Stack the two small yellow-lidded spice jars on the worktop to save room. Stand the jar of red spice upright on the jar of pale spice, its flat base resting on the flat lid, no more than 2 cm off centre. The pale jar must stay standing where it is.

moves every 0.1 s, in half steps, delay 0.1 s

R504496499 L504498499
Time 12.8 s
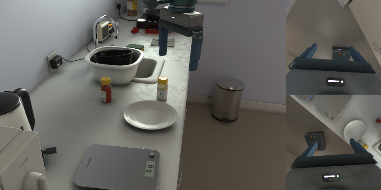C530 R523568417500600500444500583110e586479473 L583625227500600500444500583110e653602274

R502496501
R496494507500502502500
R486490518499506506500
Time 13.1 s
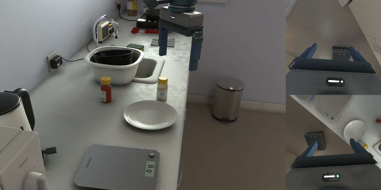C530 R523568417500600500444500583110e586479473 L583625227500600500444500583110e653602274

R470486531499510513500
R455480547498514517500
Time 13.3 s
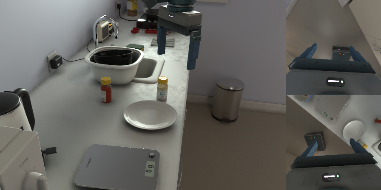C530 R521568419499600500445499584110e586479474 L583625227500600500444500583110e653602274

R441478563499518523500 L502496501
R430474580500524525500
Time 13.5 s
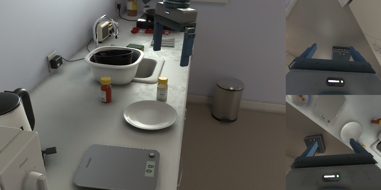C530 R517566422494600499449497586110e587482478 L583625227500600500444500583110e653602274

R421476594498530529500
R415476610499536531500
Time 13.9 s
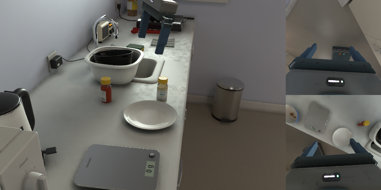C530 R503563438478598500465492593110e589493488 L583625227500600500444500583110e653602274

R413502647496554536500
R418516652497558533500
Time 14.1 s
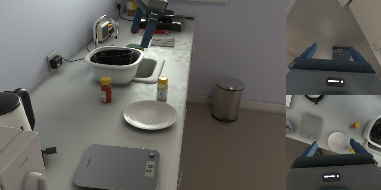C530 R496562449469595503479490597110e590502493 L583625227500600500444500583110e653602274

R426532652495562530500
R436548648496566528500
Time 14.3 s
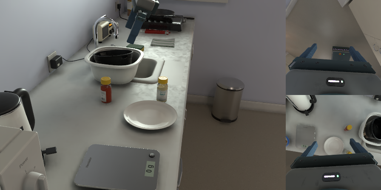C530 R488564461461592507496491599110e591514498 L583625227500600500444500583110e653602274

R446566638495566524500e486650503
R454580621496566519500e481648490
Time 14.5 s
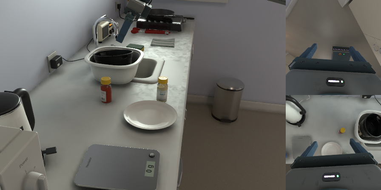C530 R482568473457589512514493599110e590526500 L583625227500600500444500583110e653602274

R464594603495566515500e478648474
R473604580497564513500e472648457
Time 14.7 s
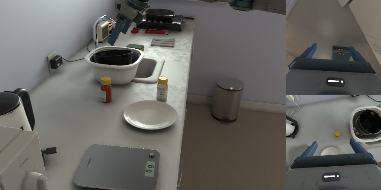C530 R478575483455587519532496595110e589537500 L583625227500600500444500583110e653602274

R479610558496560509500
R483610535497554507500
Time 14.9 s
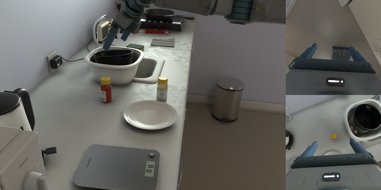C530 R475584490456586526549499587110e587549497 L583625227500600500444500583110e653602274

R487604513499550504500
R491596496500544502500
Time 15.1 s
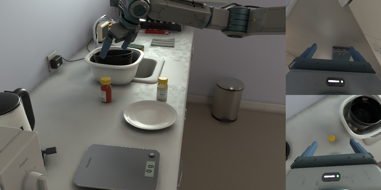C530 R473593493459586531562501579110e585559493 L583625227500600500444500583110e653602274

R492586483500540500500
R495574477502532500500
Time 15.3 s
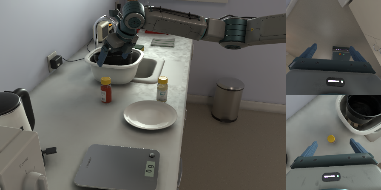C530 R472601492463586535571501571110e582568487 L583625227500600500444500583110e653602274

R496562472502528500500
R498548472502520500500
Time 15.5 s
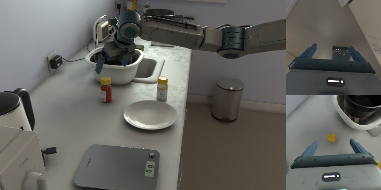C530 R471607490467586539577501564110e579574481 L583625227500600500444500583110e653602274

R500534475502516500500
R502520481502510500500
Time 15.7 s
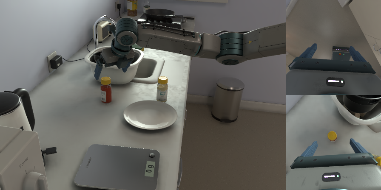C530 R471612488470586541581500559110e577578476 L583625227500600500444500583110e653602274

hold
hold
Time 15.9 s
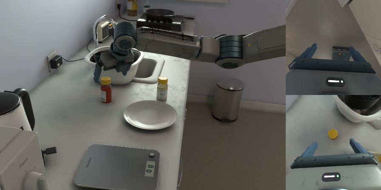C530 R471614487471586542582500557110e576580473 L583625227500600500444500583110e653602274

hold
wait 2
R504496499
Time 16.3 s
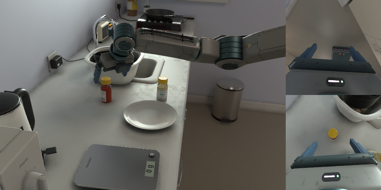C530 R471614486471586543583500556110e576580472 L583625227500600500444500583110e653602274

R506494499
R508492498
hold
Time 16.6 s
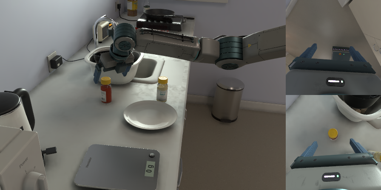C530 R471614486471586543583500556110e576580472 L583625227500600500444500583110e653602274

hold
hold
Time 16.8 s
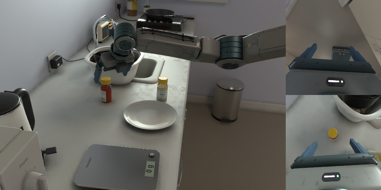C530 R471613486471586543583500556110e576580473 L583625227500600500444500583110e653602274

hold
R498514509500500500470
R491532516
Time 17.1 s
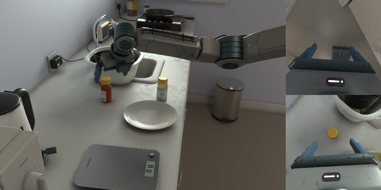C530 R471613486471586543583500556110e577580473 L583625227500600500444500583110e653602274

R484558528
R478576536
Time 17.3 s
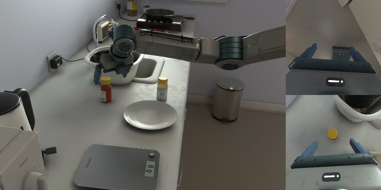C530 R470617488471586543583500556110e576581472 L583625227500600500444500583110e653602274

R476582538500500502500
R478576538500500502467
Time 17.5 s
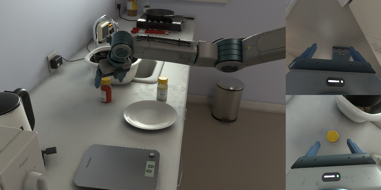C530 R468623491472586542583500556081e575582469 L583625227500600500444500583110e653602274

R482558529
R489540523
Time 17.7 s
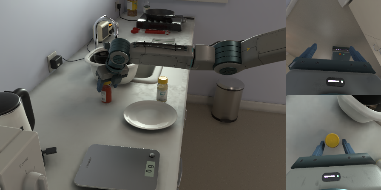C530 R466630494472586542583500556058e573582466 L583625227500600500444500583110e653602274

hold
R501508506
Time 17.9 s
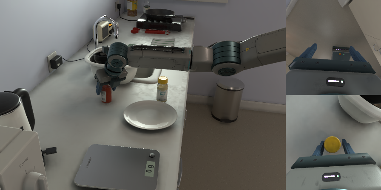C530 R465633496471586542583500556058e571582463 L583625227500600500444500583110e653602274

hold
R504496499500500500460
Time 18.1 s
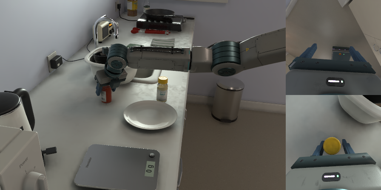C530 R464634496471586543583500556058e571582462 L583625227500600500444500583110e653602274

R504496499500500500460
R504494499500500500460
hold
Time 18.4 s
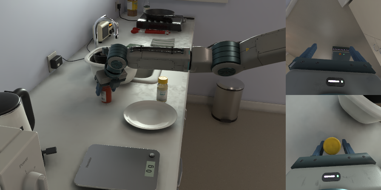C530 R464634496471586542583500556058e571582462 L583625227500600500444500583110e653602274

hold
R504496499500500502460
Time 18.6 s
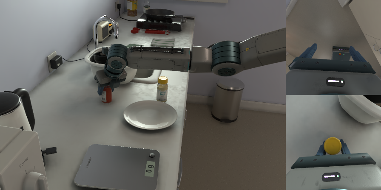C530 R464634496471586542583500556042e571582462 L583625227500600500444500583110e653602274

R504496499500500502490
R504496499500500502490
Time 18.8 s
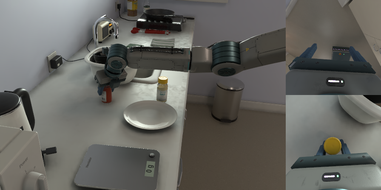C530 R464634496471586543583500556042e571582462 L583625227500600500444500583110e653602274

R504496499500500500490
hold
hold
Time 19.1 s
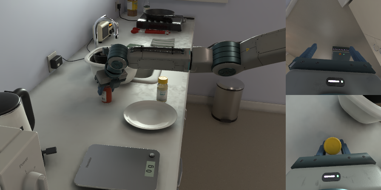C530 R464634496471586543583500556042e571582462 L583625227500600500444500583110e653602274

hold
hold
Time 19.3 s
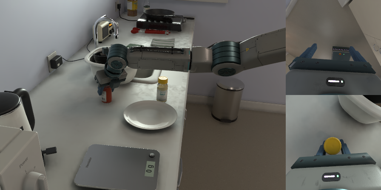C530 R464634496471586543583500556042e571582462 L583625227500600500444500583110e653602274

hold
R504492499 L502494500
R504480499e494482493 L502482500e498482500
R504462501e494464493 L502466500e498464500
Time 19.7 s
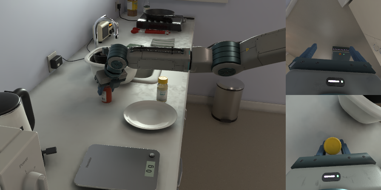C530 R464634496471586543583500556042e571582462 L583624227500600500444500583110e653602274

R504442501e494446493 L504446499e498448499
R506426501e495440497 L506432501e496438499
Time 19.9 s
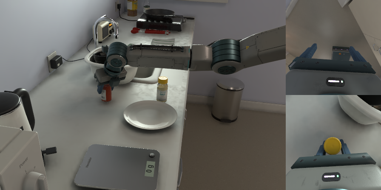C530 R464631496471586543583500556042e571580462 L582622227500600500444500583110e653600274

R506426499e495440497 L506430501e496438499
R506432499e495442495 L504436499e496440499
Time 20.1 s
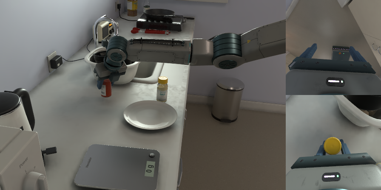C530 R464626496471586543583500556042e571575463 L583616227500600500444500583110e653595274

R504440499e494444493 L502442500e496442499
R504444499e494444491 L502446500e496444499
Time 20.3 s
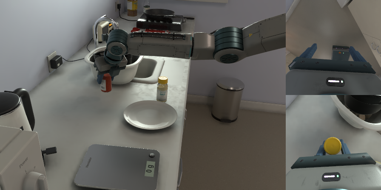C530 R464621496471586543583500556042e571571463 L583611227500600500444500583110e653591274

R504442499e494444493 L502444500e498442499
R504446499e494444491 L504448499e498444500
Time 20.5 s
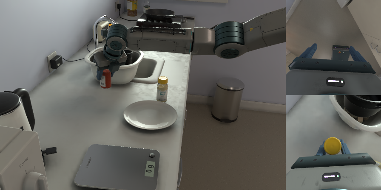C530 R464616496471586543583500556042e571566463 L583607227500600500444500583110e653586274

R506456499e493450487 L504460499e500450502
hold
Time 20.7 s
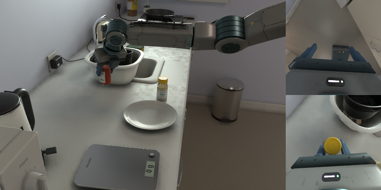C530 R464612496471586543583500556042e571562463 L583602227500600500444500583110e653582274

hold
hold
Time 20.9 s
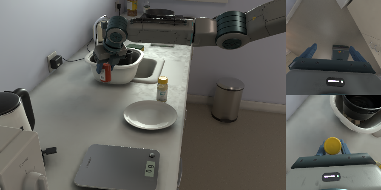C530 R464611497471586543583500556042e571558462 L583601227500600500444500583110e653578274

hold
hold
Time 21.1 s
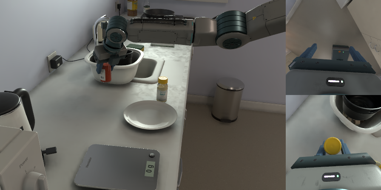C530 R464611496471586543583500556042e571558462 L583601227500600500444500583110e653578274

hold
R523474501500510502500
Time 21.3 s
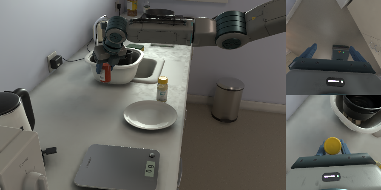C530 R464611496471586543583500556042e571558462 L582601227500600500444500583110e653578274

R540458503500520500500
R561448505500532500500
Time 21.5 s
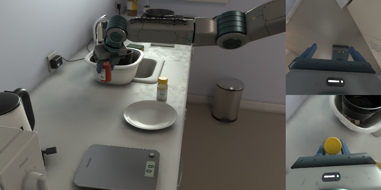C530 R465609496472586543584500554042e571558463 L582601227500600500444500583110e653578274

R576450507500540500500
R582458508500544500500
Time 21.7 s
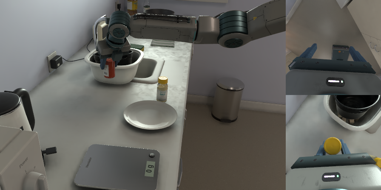C530 R470606497476586546589500546042e574559467 L583601227500600500444500583110e653578274

R584466507500548500500
R581474506500548500500
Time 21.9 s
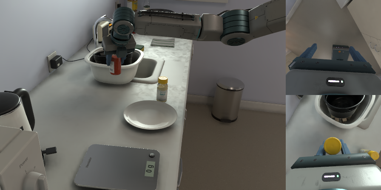C530 R476602498481586548594501535042e577559472 L583601227500600500444500583110e653578274

R581482504500550500500
R579486504500548500500
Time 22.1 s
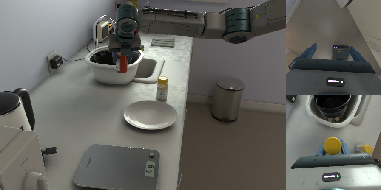C530 R482601498488586550598501522042e579558475 L583601227500600500444500583110e653578274

R579492504500550498500 L504498499
R577492507500550498500
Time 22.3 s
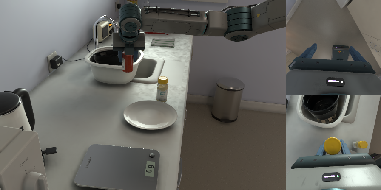C530 R488600499495585552600501509042e581557478 L583601227500600500444500583110e653578274

R579494504498550499500
R581494504500548500500
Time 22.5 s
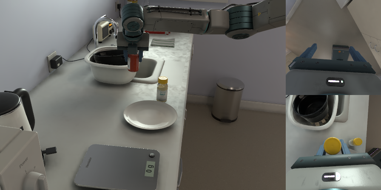C530 R494600499502586552600500495042e583556481 L583601227500600500444500583110e653578274

R583496503500548500500
R587496505500548500500
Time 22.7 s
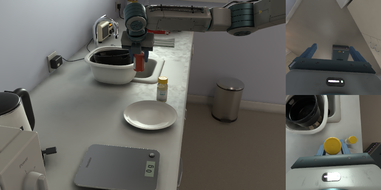C530 R500600500509586551598500482042e585555484 L583601227500600500444500583110e653578274

R594498505500550500500
R598502506500546500500
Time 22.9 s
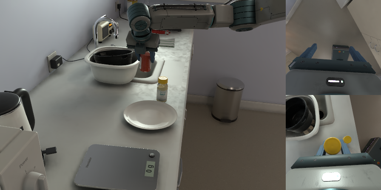C530 R507600500515586549595501469042e587552488 L583601227500600500444500583110e653578274

R599508504498540500500
R585514503498528499500
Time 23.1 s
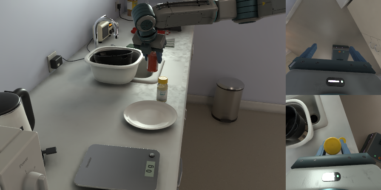C530 R514601501521586547590501457042e590547493 L583601227500600500444500583110e653578274

R566518501
R541514499
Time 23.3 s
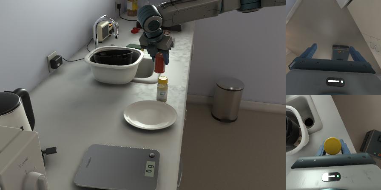C530 R521602501525586545587501450042e593538499 L583601227500600500444500583110e653578274

hold
hold
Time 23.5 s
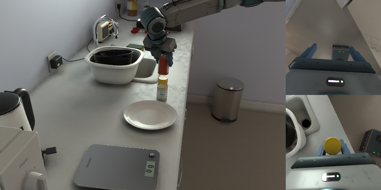C530 R524604501526586544586500449042e594533501 L583601227500600500444500583110e653578274

hold
R506496501
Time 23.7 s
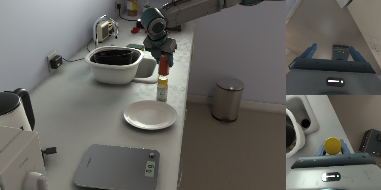C530 R524604501526586544586500449042e594532501 L583601227500600500444500583110e653578274

hold
R506496499
R505500497
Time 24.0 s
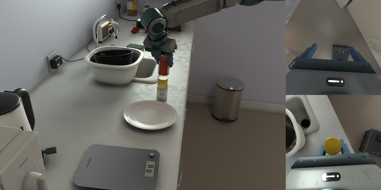C530 R524604501527586544586500449042e594532501 L583601227500600500444500583110e653578274

R505504495
R503506497
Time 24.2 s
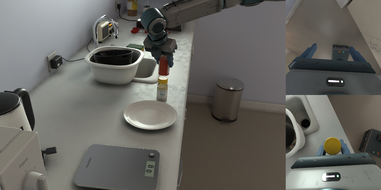C530 R524605501527586544586500448042e594533501 L583601227500600500444500583110e653578274

R503506497502500501500
R506508499
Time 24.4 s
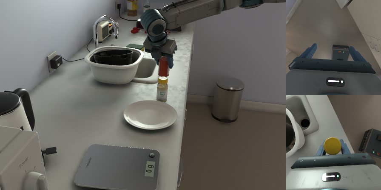C530 R524606501526586544586500449042e594535500 L583601227500600500444500583110e653578274

R506508499
R506506499
